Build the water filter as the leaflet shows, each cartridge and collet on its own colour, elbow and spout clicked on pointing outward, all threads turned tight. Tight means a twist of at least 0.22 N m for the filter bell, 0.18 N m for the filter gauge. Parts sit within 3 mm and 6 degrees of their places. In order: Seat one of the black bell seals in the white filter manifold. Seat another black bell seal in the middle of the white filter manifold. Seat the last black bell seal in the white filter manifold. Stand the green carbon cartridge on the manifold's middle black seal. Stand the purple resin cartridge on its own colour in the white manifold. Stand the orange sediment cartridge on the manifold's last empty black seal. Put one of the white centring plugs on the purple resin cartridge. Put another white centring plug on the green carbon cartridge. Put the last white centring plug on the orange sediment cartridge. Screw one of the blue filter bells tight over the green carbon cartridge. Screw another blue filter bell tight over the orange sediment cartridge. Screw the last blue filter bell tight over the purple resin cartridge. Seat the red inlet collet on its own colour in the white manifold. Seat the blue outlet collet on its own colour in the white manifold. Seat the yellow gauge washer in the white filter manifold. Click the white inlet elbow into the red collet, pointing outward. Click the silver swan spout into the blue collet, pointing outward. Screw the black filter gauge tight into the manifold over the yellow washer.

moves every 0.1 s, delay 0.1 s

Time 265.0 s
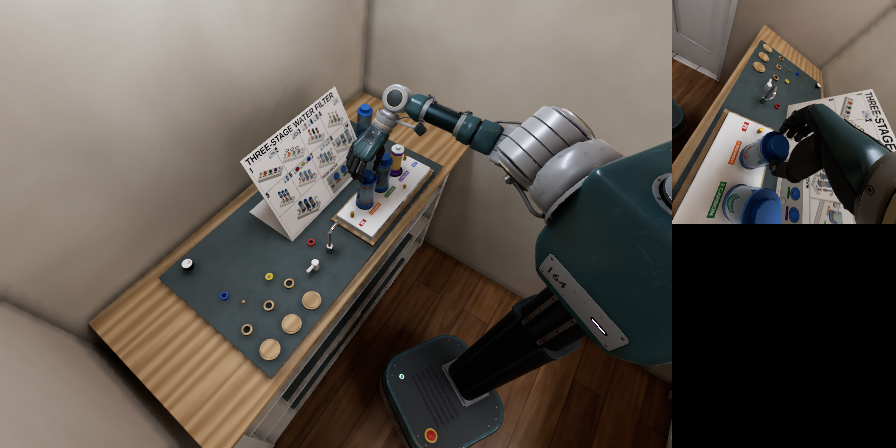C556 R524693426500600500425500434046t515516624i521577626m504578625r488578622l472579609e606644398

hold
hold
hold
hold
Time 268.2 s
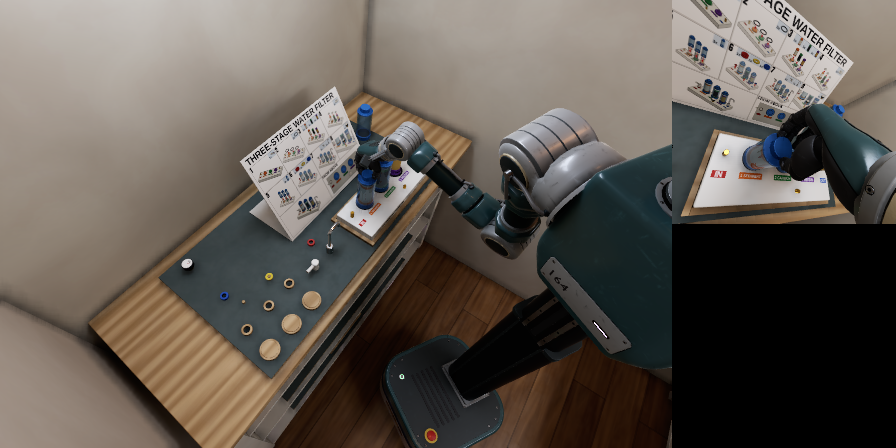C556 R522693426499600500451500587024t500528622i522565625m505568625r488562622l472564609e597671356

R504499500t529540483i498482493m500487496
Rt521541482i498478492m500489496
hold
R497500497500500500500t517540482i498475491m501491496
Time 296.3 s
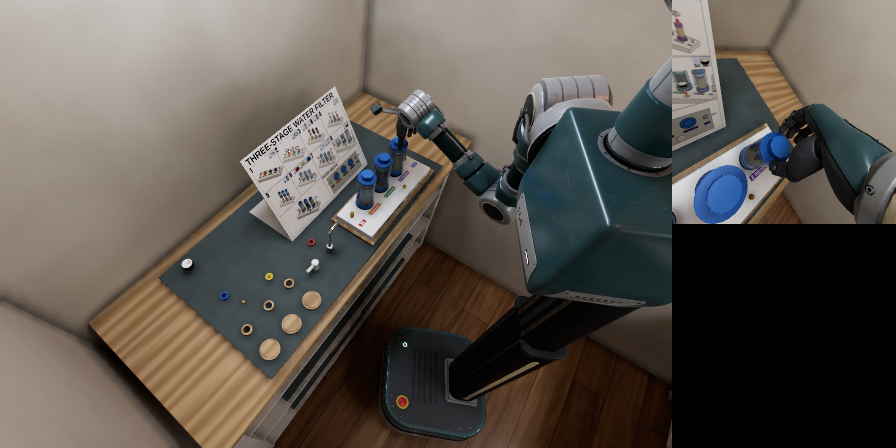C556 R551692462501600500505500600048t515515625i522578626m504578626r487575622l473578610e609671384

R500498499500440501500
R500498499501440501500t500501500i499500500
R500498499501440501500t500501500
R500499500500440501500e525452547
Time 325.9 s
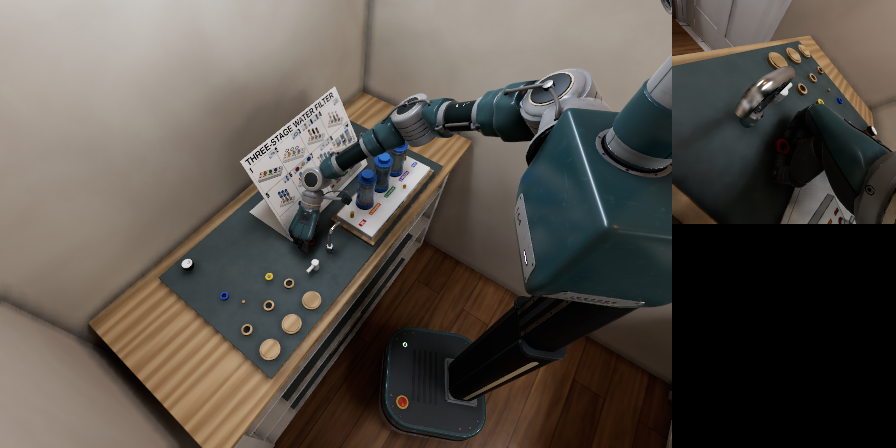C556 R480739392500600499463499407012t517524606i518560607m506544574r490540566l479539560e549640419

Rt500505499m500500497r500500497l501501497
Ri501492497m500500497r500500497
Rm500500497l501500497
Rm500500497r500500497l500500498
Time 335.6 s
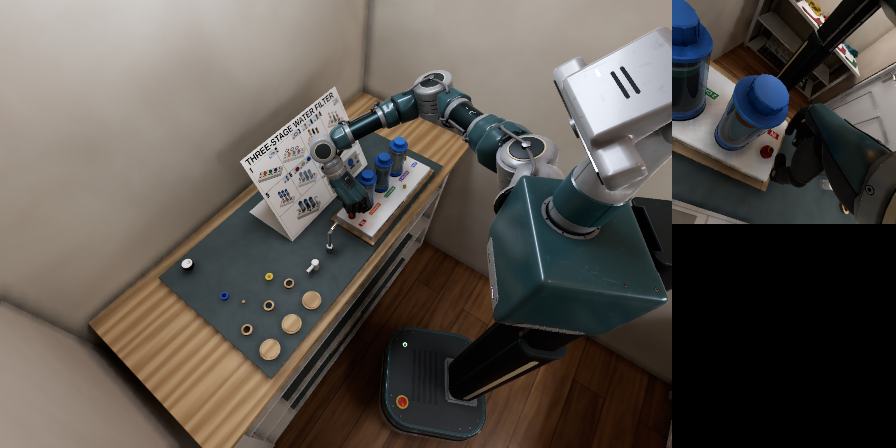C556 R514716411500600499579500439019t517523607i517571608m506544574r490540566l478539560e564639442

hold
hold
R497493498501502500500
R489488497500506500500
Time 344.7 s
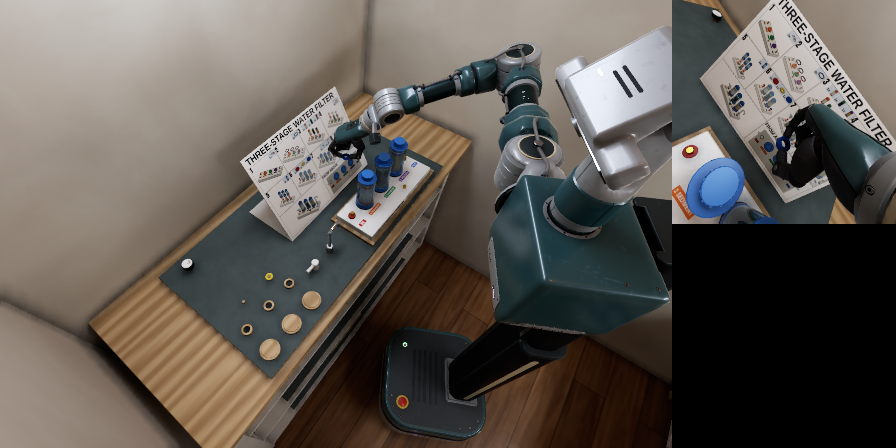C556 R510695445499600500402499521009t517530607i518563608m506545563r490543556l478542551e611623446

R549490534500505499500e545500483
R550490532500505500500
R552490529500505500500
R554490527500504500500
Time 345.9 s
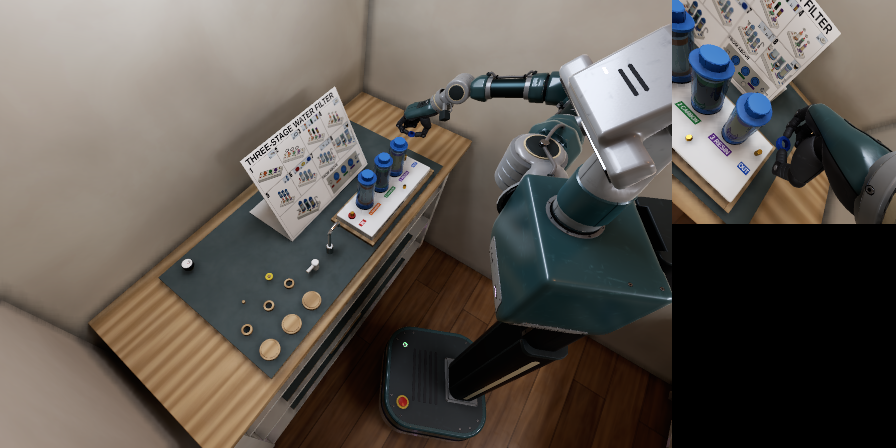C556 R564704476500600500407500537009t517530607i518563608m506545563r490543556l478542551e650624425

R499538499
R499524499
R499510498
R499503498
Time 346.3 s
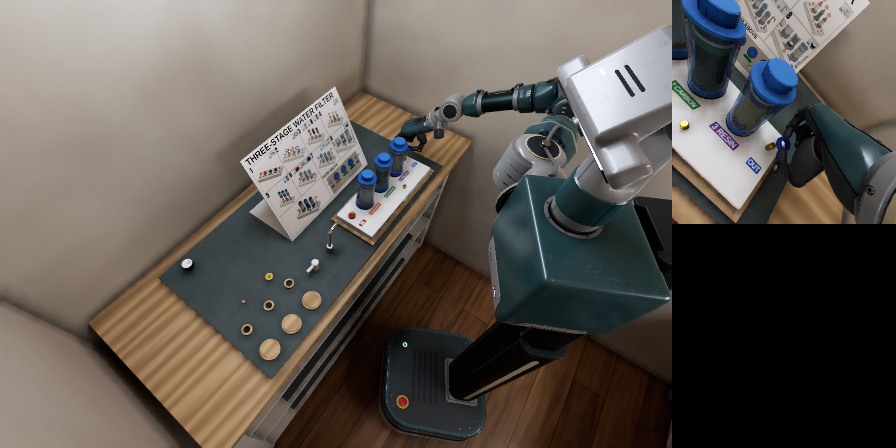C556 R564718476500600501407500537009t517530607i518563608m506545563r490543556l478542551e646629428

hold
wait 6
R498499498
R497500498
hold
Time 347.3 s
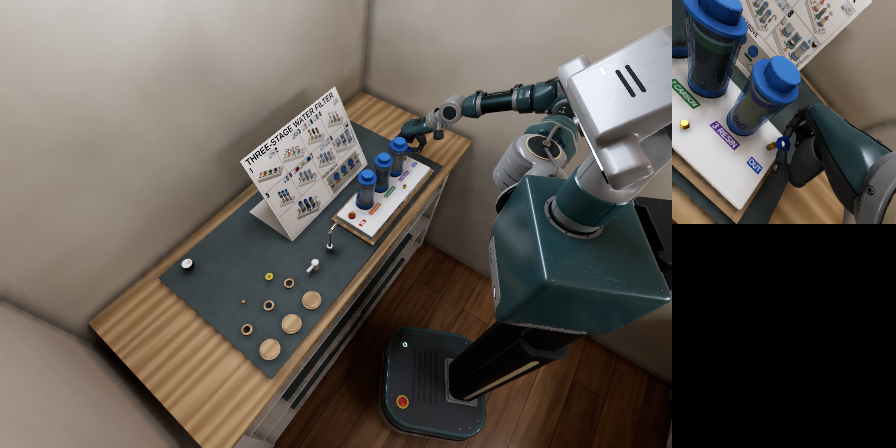C556 R564718476500600501407500537009t517530607i519563608m506545563r490543556l478542551e646629429

hold
R500499499
hold
R499501499
R498507499
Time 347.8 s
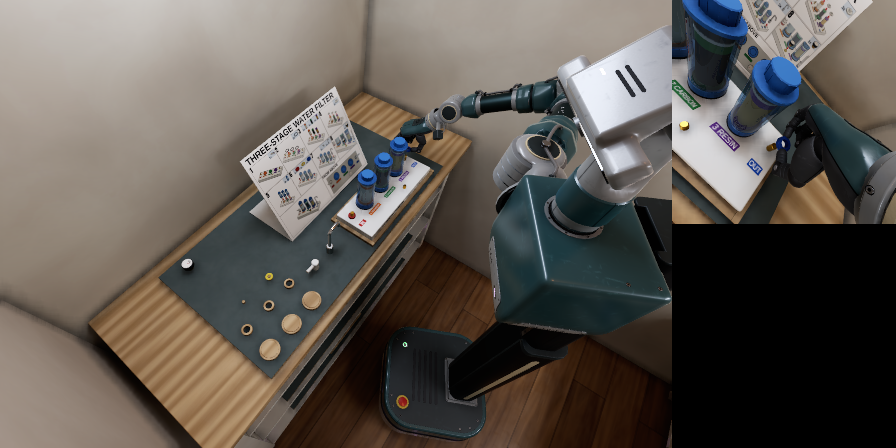C556 R563718476500600501407500537009t517530607i519563608m506545563r490543556l478542551e645629429

R497512499
R498516500
R498516500
R498516499
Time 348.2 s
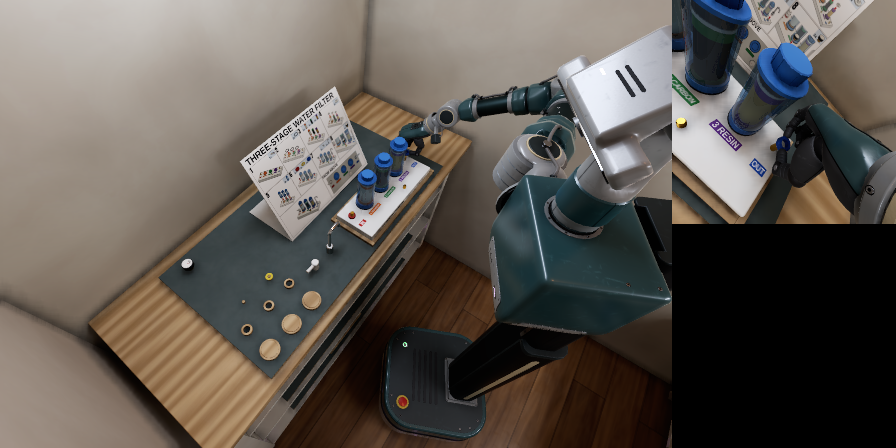C556 R563724476500600501407500537009t517530607i519563608m506545563r490543556l478542551e643631431

R499514499
R499512498
R499509498
R499505499
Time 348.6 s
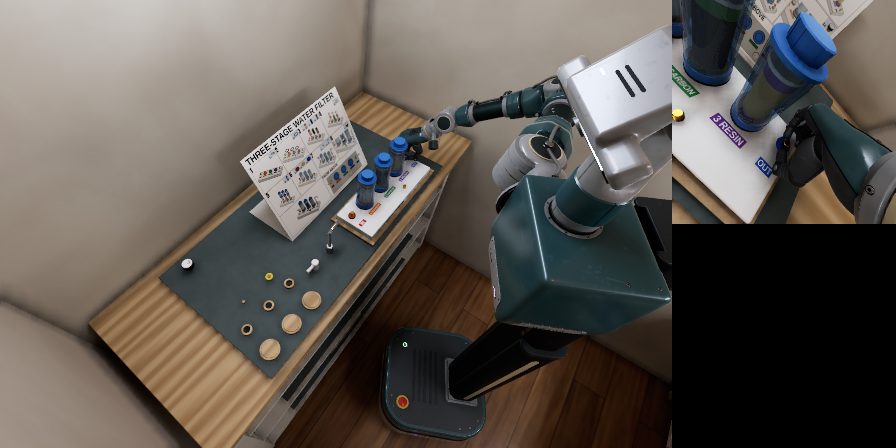C556 R562729476500600501407500537009t517530607i519563608m506545563r490543556l478542551e641632432

hold
hold
hold
hold
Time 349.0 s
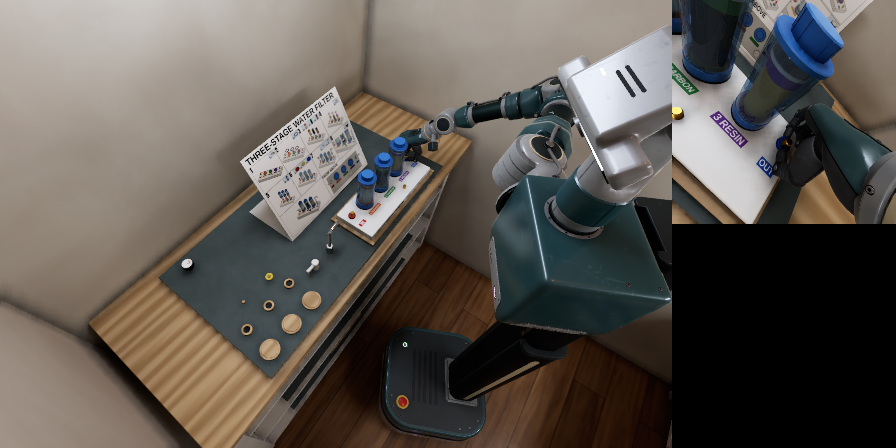C556 R563730476500600501407500537009t517530607i519563608m506545563r490543556l478542551e640633432

R499499498500501500500t500503499i500496498
R499499498500502500500t500501500i500499500
Rt500499500i500501500
Rt500498500i500502500
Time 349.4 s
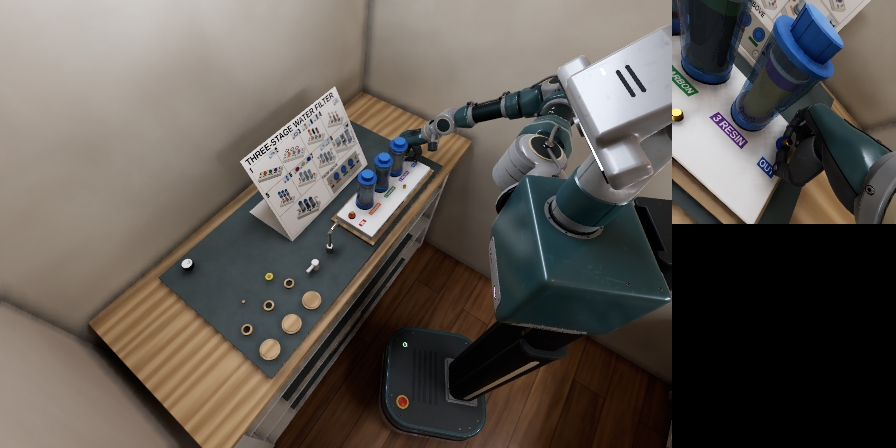C556 R563730476500600500408500539010t518529607i518563608m506545563r490543556l478542551e640632432

Rt500497500i500502500
Rt500497500i500503500
Rt499497500i500503500
Rm500499504r500500503l500500502
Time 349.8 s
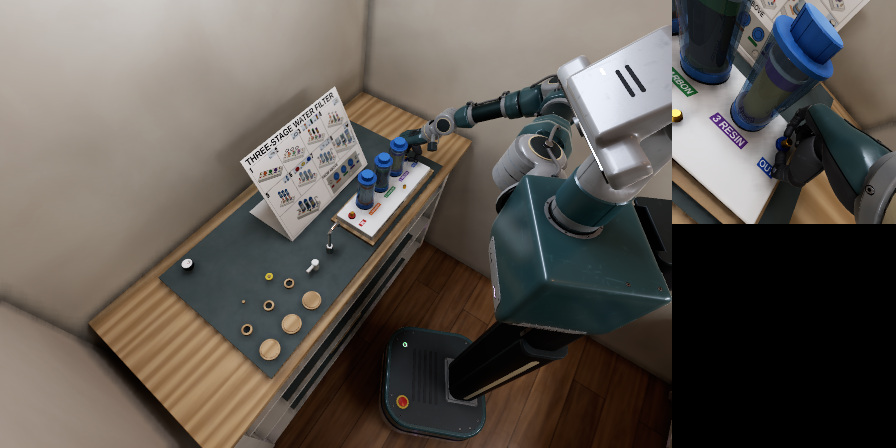C556 R562730476500600501408500539014t518526607i518566608m506545563r490543556l478542551e640632433

R500494498t499497500i499504500m500500506r500498506l501498505
R500484498m500500507r500499504l501496505
R500469498m500500506r500498505l501498505e510494493
R500454498t500500499m500499505r500499504l500500503e514489490
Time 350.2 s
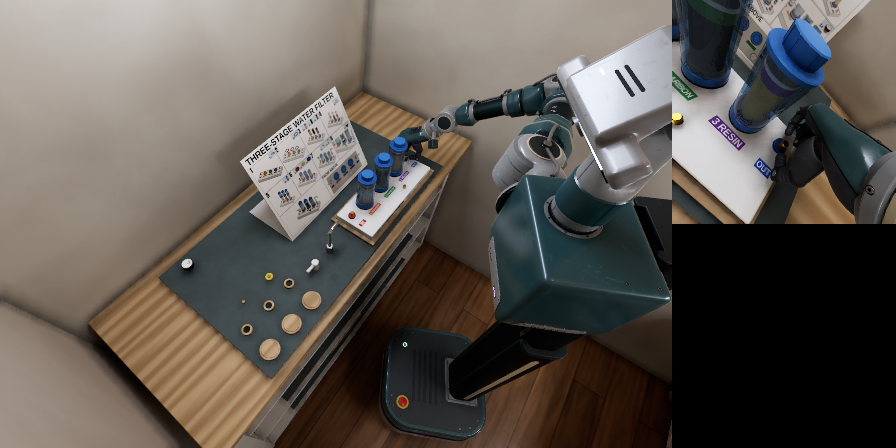C556 R563726476500600501408499539019t516523607i517570608m506544569r490542561l478539556e641631432

R500446498r500498503l500500503e516487488
R500446498m500500502r500500502e514487489
R500455498r500500502e511491491
R499468498e507494494
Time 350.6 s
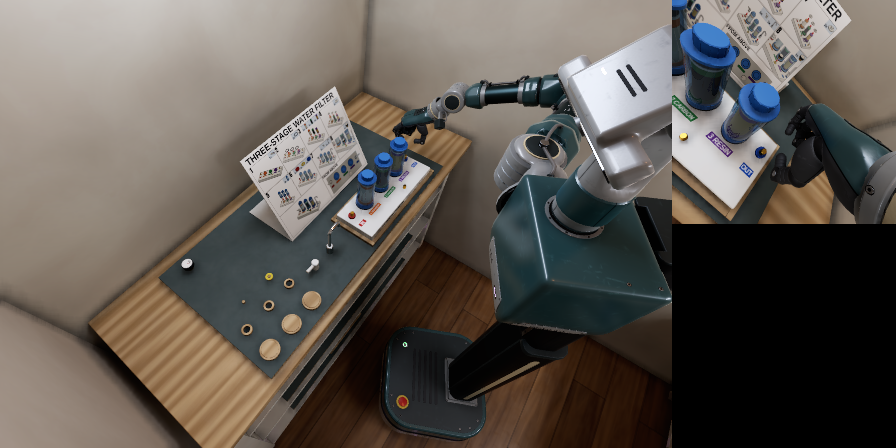C556 R563706476500600501408499539019t517523606i517571608m506543574r490540565l478539559e648625427

R499482498e502498498
R499492499
hold
hold
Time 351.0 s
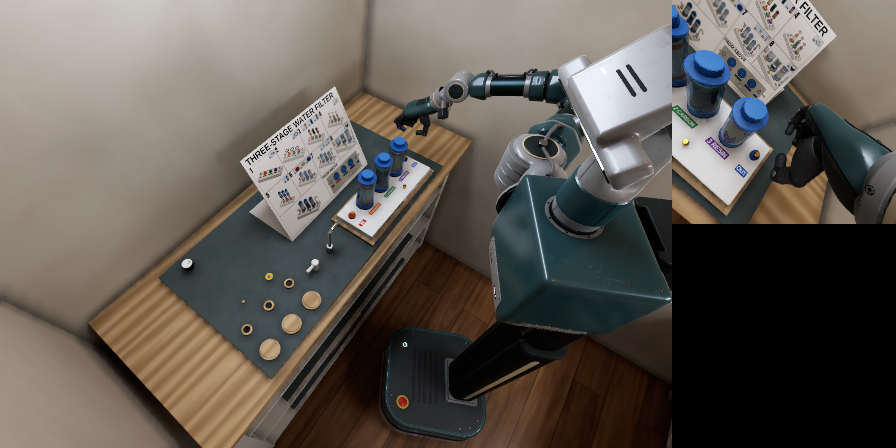C556 R563699476500600501408499539019t517523606i517571608m506544574r490540566l478539559e650623425

hold
B499501499
B494506489
B486516472
B479526456
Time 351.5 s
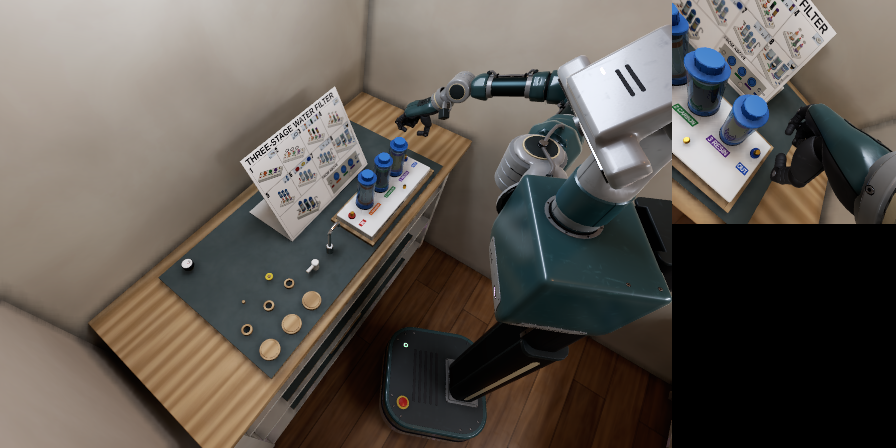C556 R565700476500600500408500540019t517523606i517571608m506544574r490540566l478539559e651623424

B476530451
B480524460
B489513479
hold
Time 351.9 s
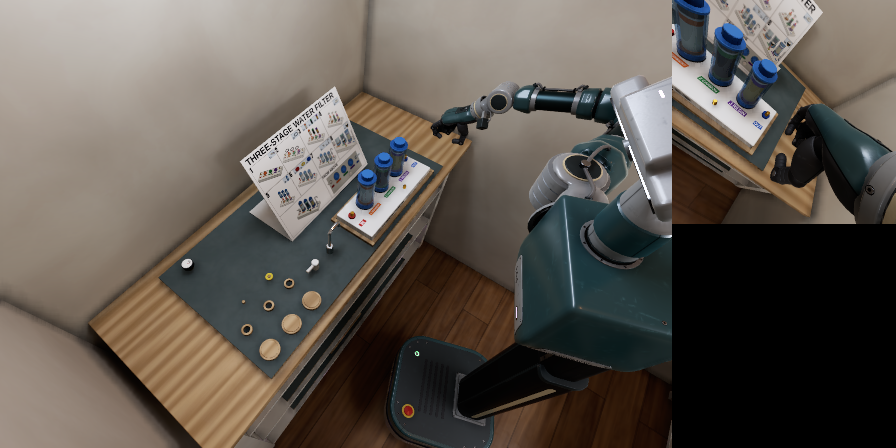C556 R593698465499600501414499551019t517523606i517571608m506544574r490540566l478539559e670623405

R494504505499500499500
hold
hold
hold
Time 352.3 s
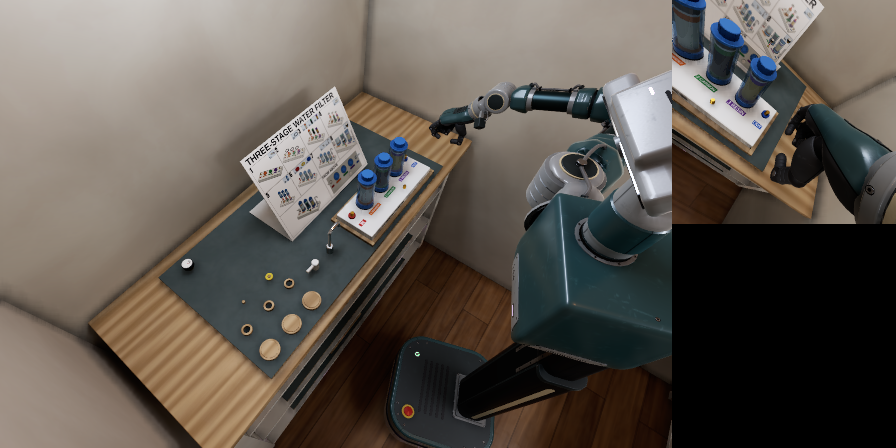C556 R590700467500600500414500551019t517523606i517571608m506544574r490540566l478539559e670623405

hold
hold
hold
R498500500
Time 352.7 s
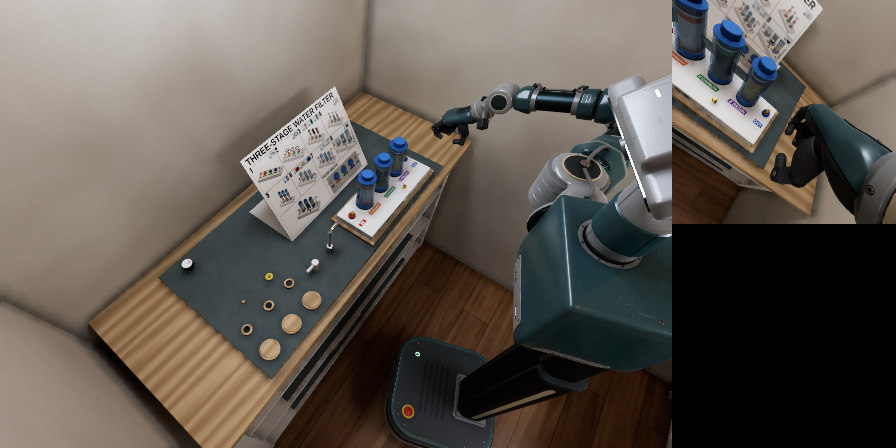C556 R591699466500600500414500551019t517523606i517571608m506544574r490540566l478539559e671623404

hold
R498496497
R496490494
R488488486500502500500
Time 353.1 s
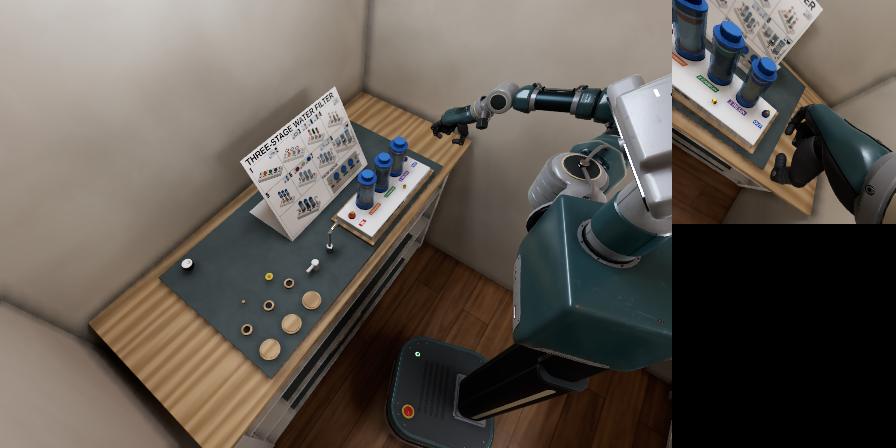C556 R591698466500600500414500551019t517523606i517571608m506544574r490540566l478539559e671623404

R475492474499504501500
R464498463498505501500e495495507
R459500458498505501500e492505510
R458500457498506501500e491512512
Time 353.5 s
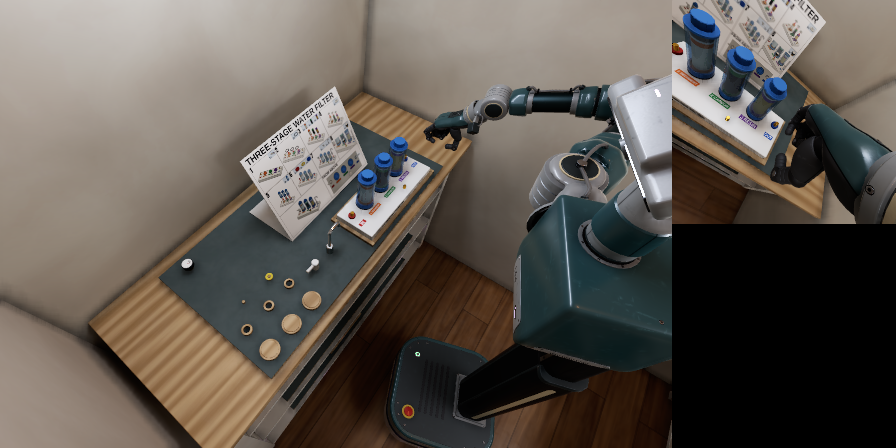C556 R581696455499600499417500555019t517523606i517571608m506544574r490540566l478539559e670619405

R459500456498507502500
R459500456498507502500
R458500456498506502500e477515522
R458500457498506501500e472515526
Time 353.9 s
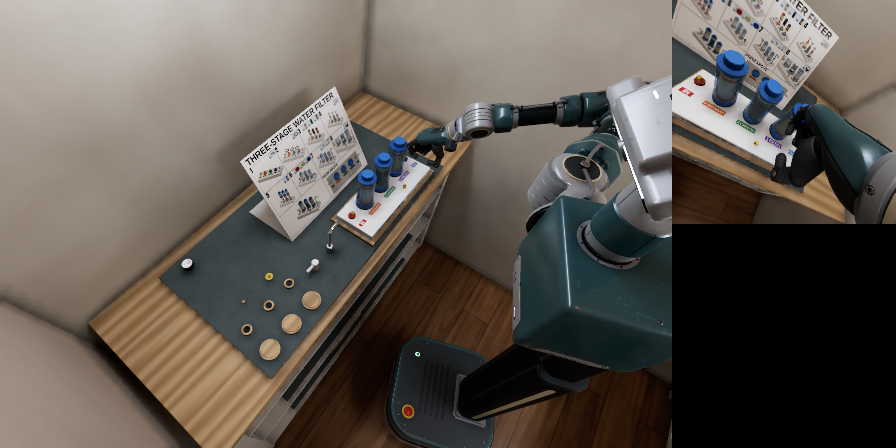C556 R565696438497600497422500562019t517523606i517571608m506544574r490540566l478539559e665624410

R458500457498506501500
R458500458498506502500
R457501458498506502500
R456500459498507502500
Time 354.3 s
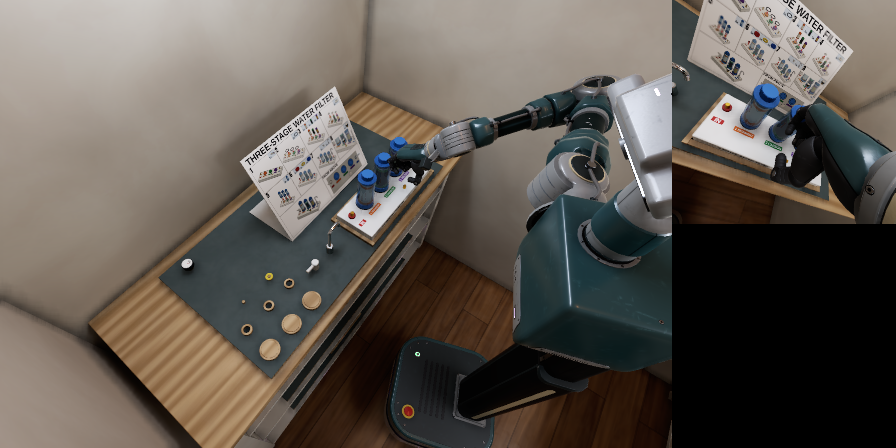C556 R548696421494600495427500568019t517523606i517571608m506544574r490540566l478539559e651628422

R455500460498507502500
R454500462498506502500
R453501462498506502500
R452500463498506502500
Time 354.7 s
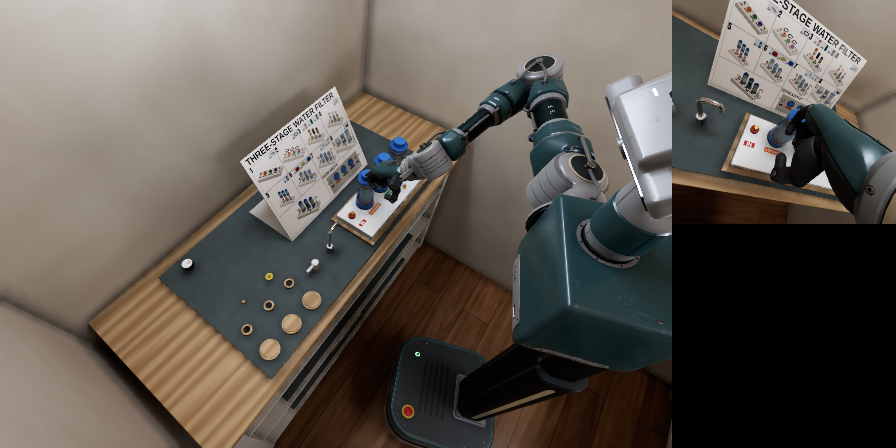C556 R528697404491599493434499575019t517523606i517571608m506544574r490540566l478539559e612623436

R452500464498506502500
R452499466498506502500
R451500468498506502500
R450500469498506502500
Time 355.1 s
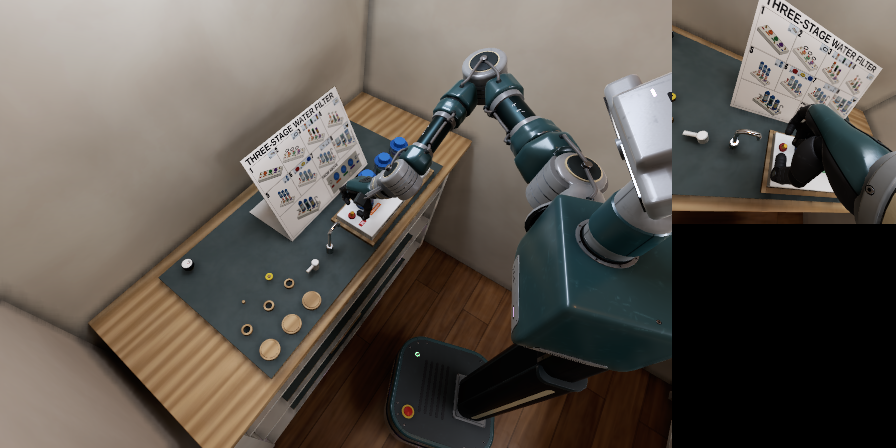C556 R510697392488599491440500580019t517523606i517571608m506544574r490540566l478539559e588621434

R449500470499506502500
R449499471499506502500
R449499472499506502500e449503472
R449499472499506503500e452501469
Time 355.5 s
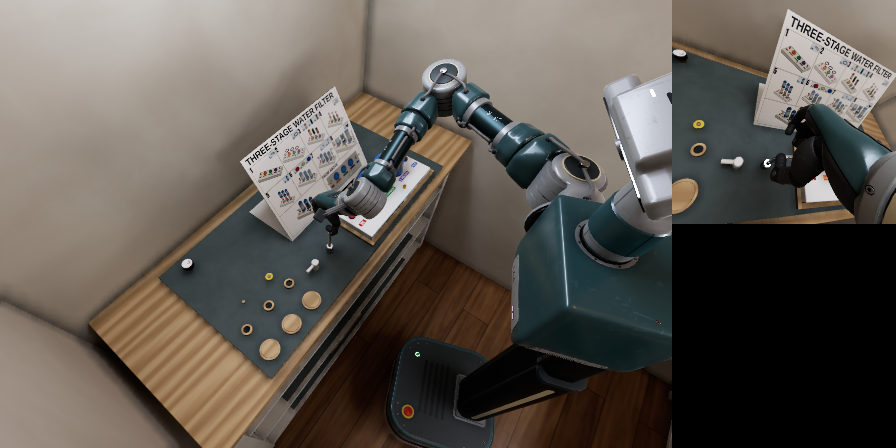C556 R489697381485598490447500585019t517523606i517571608m506544574r490540566l478539559e563622425

R449499472499506503500
R449500472499506503500
R449503473499506502500
R451511474499506502500
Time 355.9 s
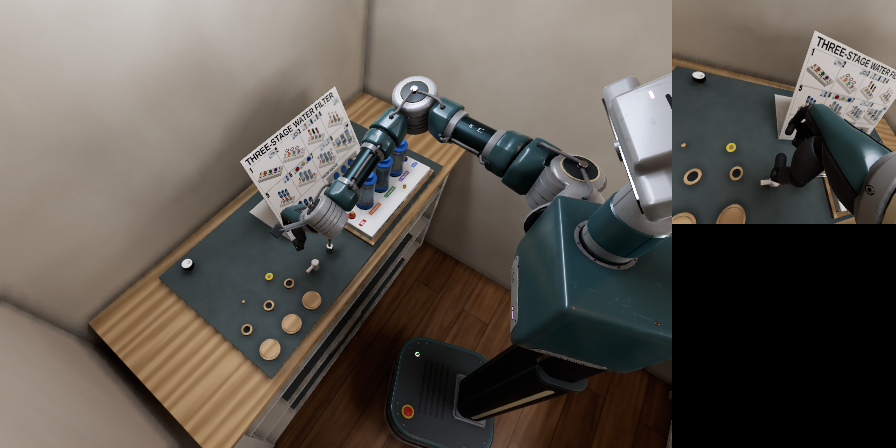C556 R466698369481598490455500589019t517523606i517571608m506544574r490540566l478539559e541625408

R457523476499505502500e469518459
R467538481499504502500e477525463
R480548488500502502500e486530471
R491554495e493534478
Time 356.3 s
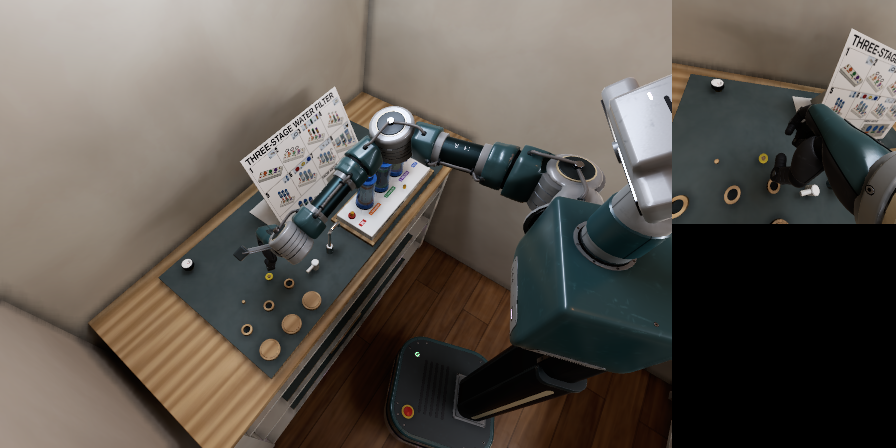C556 R452708362479597490460501592019t517523606i517571608m506544574r490540566l478539559e532631396

R498553499e497531483
R500545500500500501500
R501531499
R501518499
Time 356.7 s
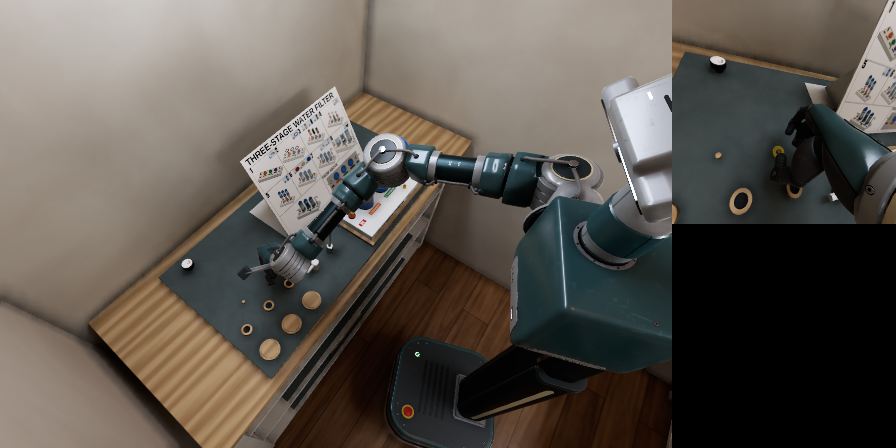C556 R451728361478597490461500592019t517523606i517571608m506544574r490540566l478539559e531643388

hold
hold
hold
hold
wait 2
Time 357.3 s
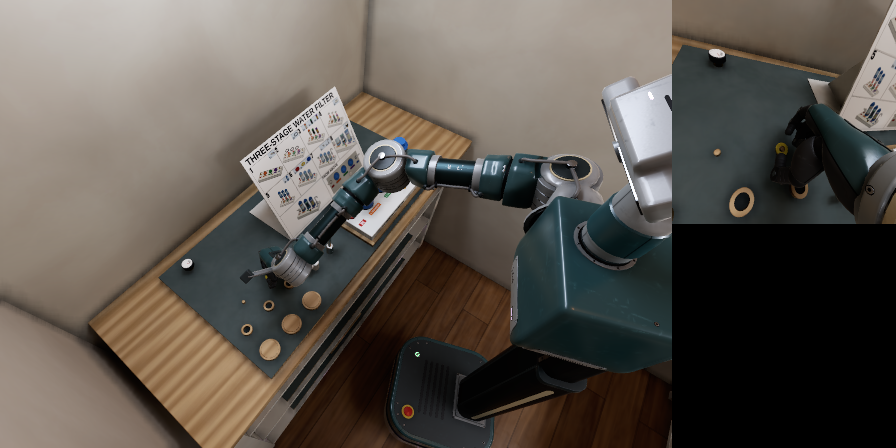C556 R451731361478597490461500592019t517523606i517571608m506544574r490540566l478539559e531646387

hold
R503499500
hold
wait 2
R502504500
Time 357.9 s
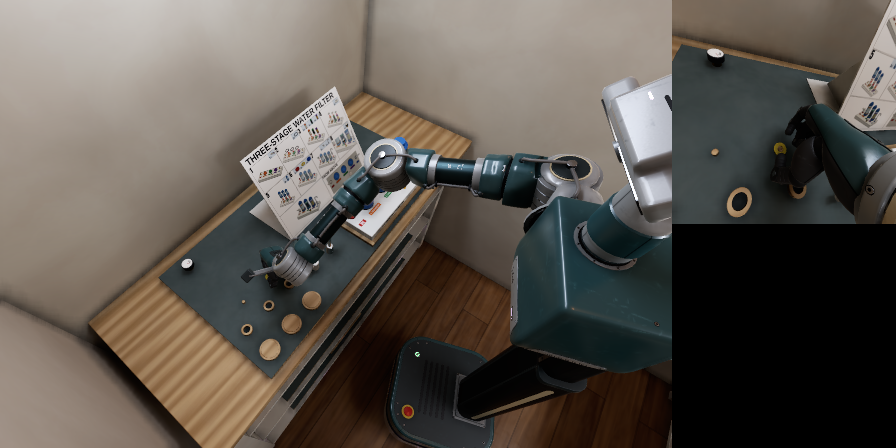C556 R451731361478597490461500592019t517523606i517571608m506544574r490540566l478539559e531646387

R504508501
R504511502
R502511501
R501511499
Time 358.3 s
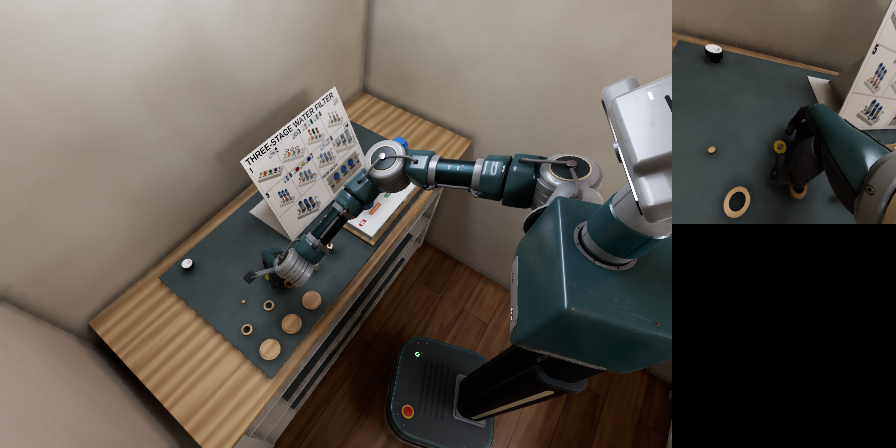C556 R452733362478597490460500592019t517523606i517571608m506544574r490540566l478539559e532648387

R501508498
R501504499
hold
hold
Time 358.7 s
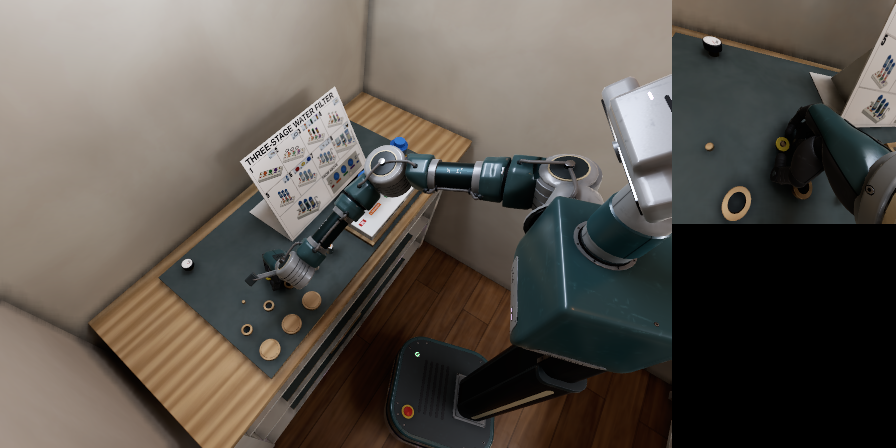C556 R452737362478597490460500592019t517523606i517571608m506544574r490540566l478539559e532650386

hold
hold
Rt501505500i500495500
hold
Ri500495500
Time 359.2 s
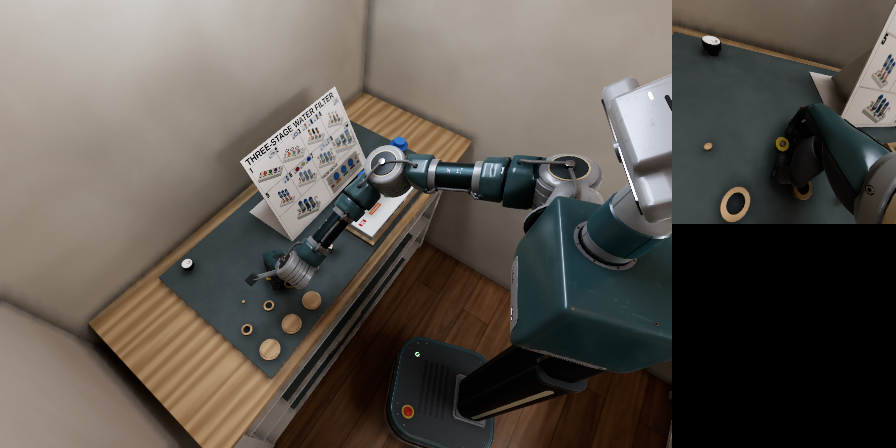C556 R452737362478597490460500592016t517525606i517569608m506544574r490540566l478539559e532650386

Ri500495500
Rt500501500i501495500
Rt500501500i501495500
Rt500503500i501495500
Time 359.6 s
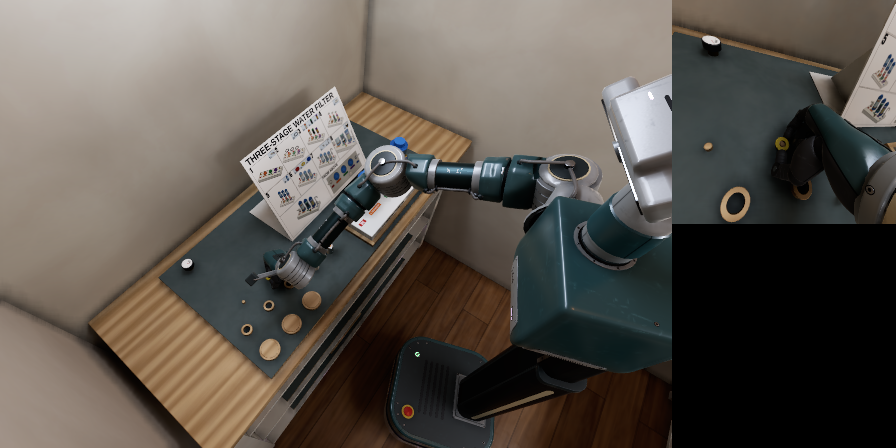C556 R452737362478597490460500592010t517528606i518563608m506544574r490540566l478539559e532650386

Rt500500499i500499499
Rt500502499i500497498m500500498r500500498l501500499
Rt500503498m500500497r500500497l501501497
Rt500504499i500496498m500500497
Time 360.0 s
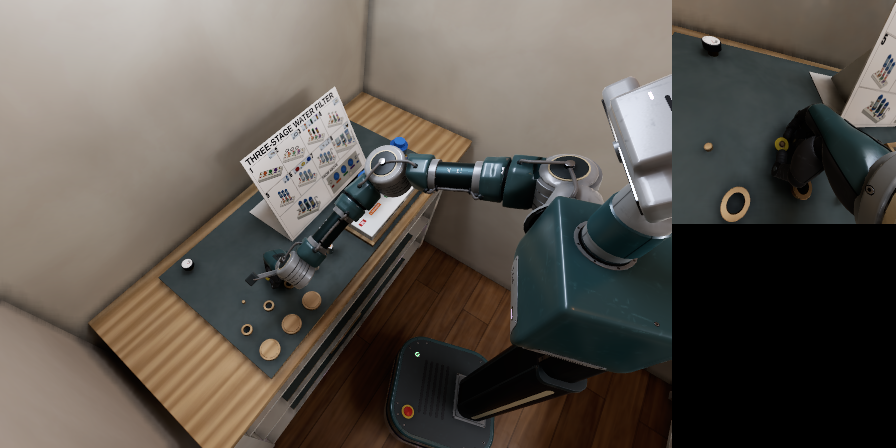C556 R452737362478597490460500592008t517529606i518561608m506544573r490540565l479539559e532650386

Rm500500497r500500497
Rm500500497r500500497l500500498
Ri501495499m500500497l500500498
Rm500500497r500500497l500500498
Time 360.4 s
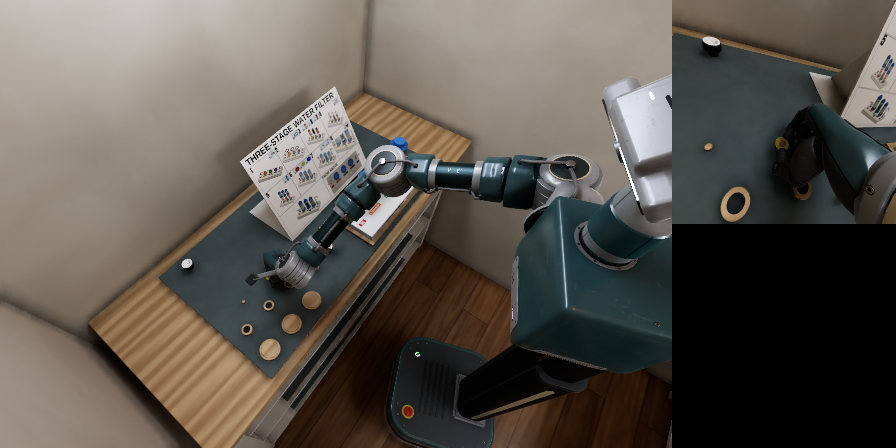C556 R452737362478597490460500592007t518531606i518562608m507544569r490540561l479540556e532650386

Rm500500497l500501498
hold
R500500498m500501498r500501498l500501498
R501492498
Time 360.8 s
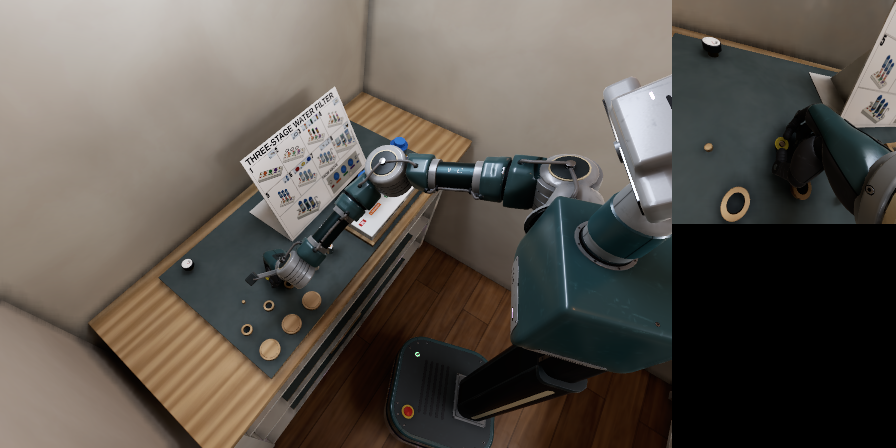C556 R452737362478597490461500592007t518531607i518561608m507544566r490540559l478541553e532650386

R503482498e499487506
R514470499500502500500r500501499e502479516
R528465497500504500500e506477523
R544474496500505500500e511485526
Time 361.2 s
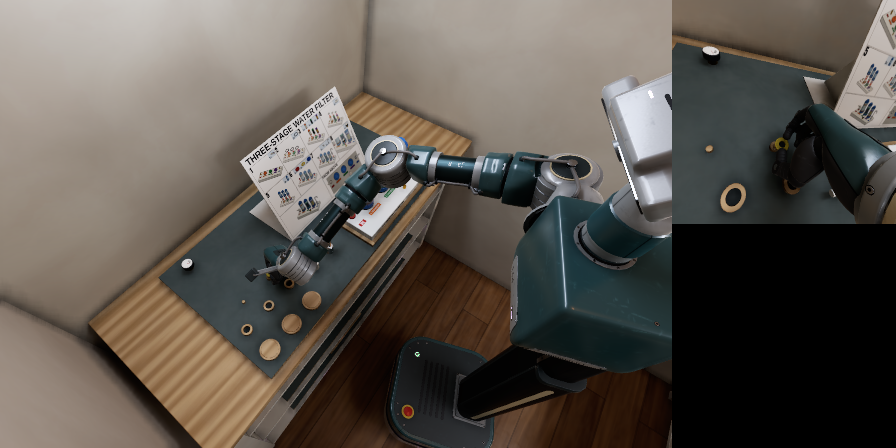C556 R455729362478597491462500593008t518530607i518561609m507545565r490542558l478541552e532645389

R555487495500506500500e514493525
R561497495500508499500e515501521
R561499497500508499500e515503519
R560499503501508500500e517504520
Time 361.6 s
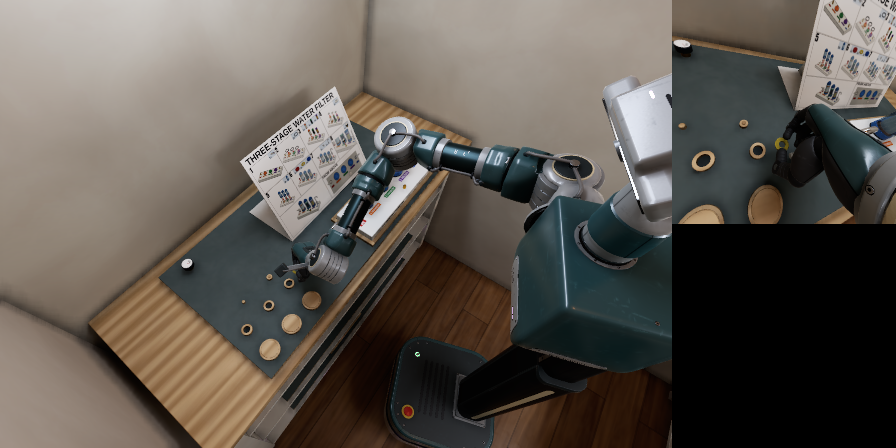C556 R476723361477597492471500596008t518530607i518562609m507545565r490542557l478541552e537641400

R560499511501509500500e521504523
R557499520500510499500e525502526
R553499528500510499500e530500529
R548499536500510499500e534498530
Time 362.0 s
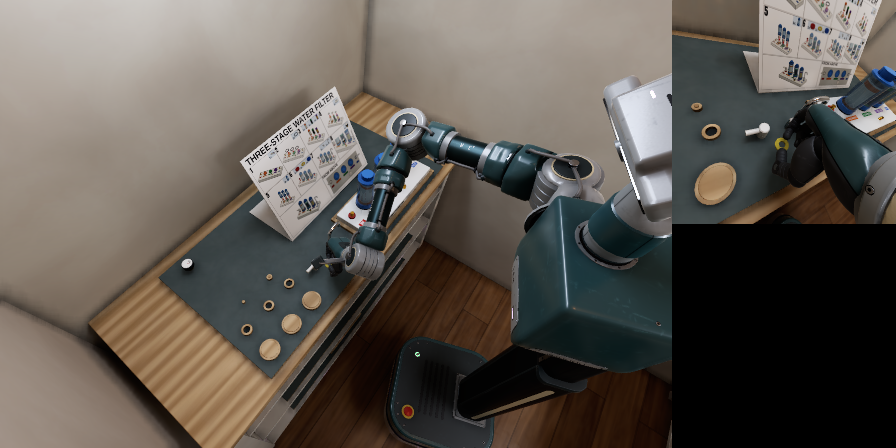C556 R501722368476597496484500599008t518530607i518562609m507545565r490542557l478541552e548642412

R543499541500510500500e538493532
R539498544500510500500e543493531
R537498546500510500500e552499530
R536498547500510499500
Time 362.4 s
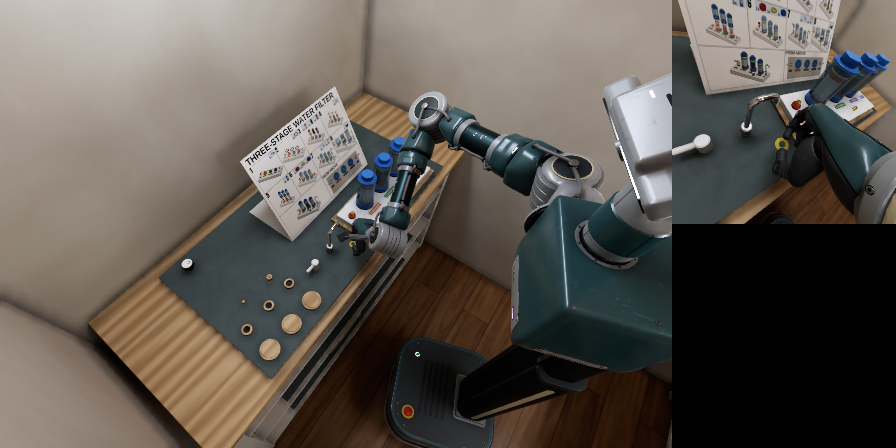C556 R516722384476597499496500600008t518530607i518562609m507545565r490542557l478541552e560640421

R537498547501510499500
R536497546501509500500
R536498546500509500500
R536498547500510500500
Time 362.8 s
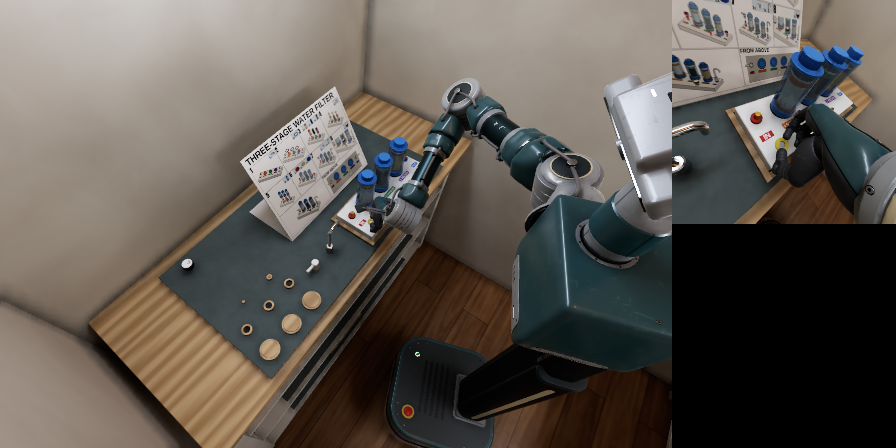C556 R530721403476597502509500600008t518530607i518562609m507545565r490542557l478541552e581638431

R536498546500510500500e553483509
R536497546501510500500e550483505
R535497547501509500500
R536498547500509500500
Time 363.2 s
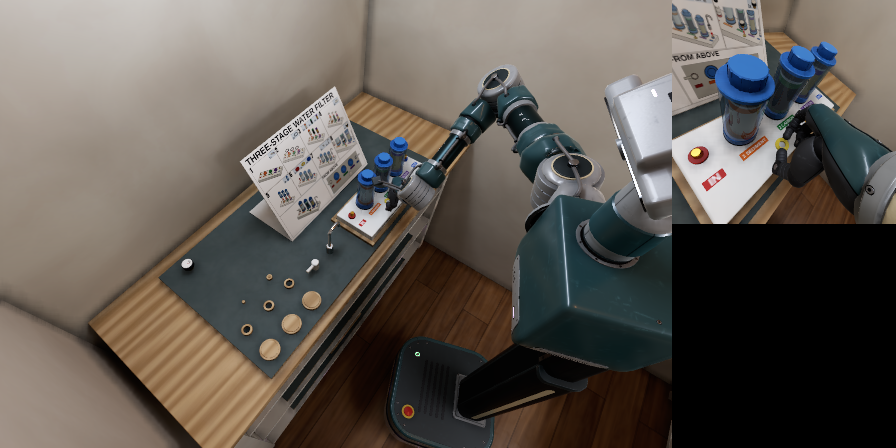C556 R544720422477597505523500597008t518530607i518562609m507545565r490542557l478541552e603632436

R536498546500510500500
R533500541500509500500
R527503534501507500500
R516508521501504500500
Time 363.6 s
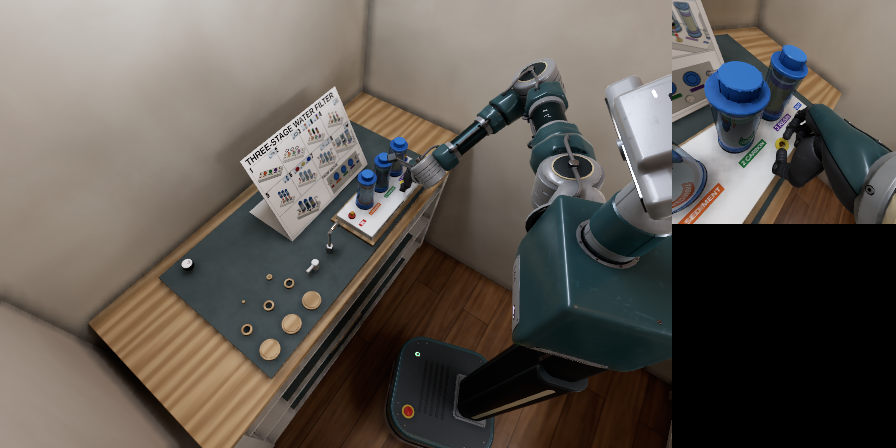C556 R559721442477597508535500594008t518530607i518562609m507545565r490542557l478541552e624626434

R507511509
R502509501500501500500
hold
hold
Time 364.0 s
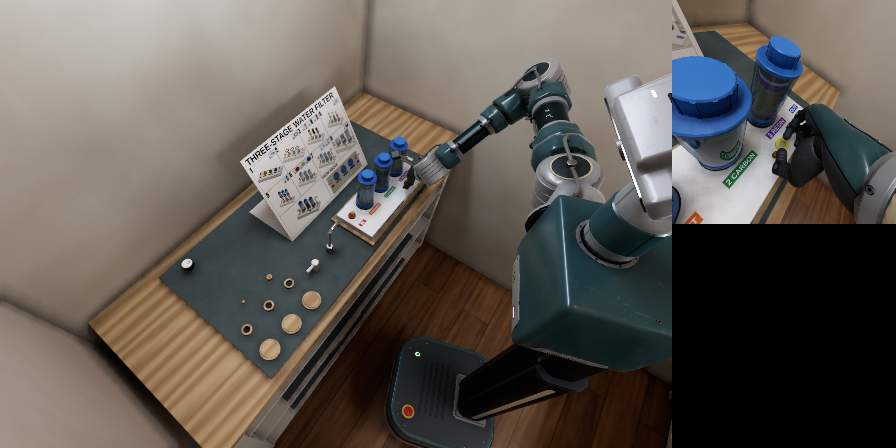C556 R561724445478597509537500593008t518530607i518562609m507545565r490542557l478541552e624627434

hold
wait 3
R498500495
R496500491
R496502491
